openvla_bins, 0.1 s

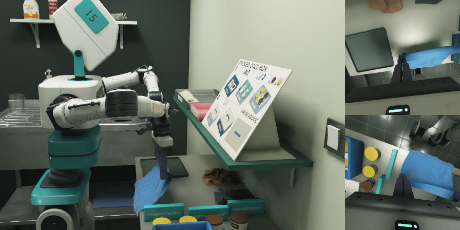R -34 232 1248, 4 97 24, -31 -22 92, 2. L -65 179 1467, 4 97 24, 14 24 -96, 4. Base. Camera 673, 1 -97 -24

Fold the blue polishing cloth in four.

137 129 130 130 130 117 0 137 129 129 129 131 118 12 128 128 128
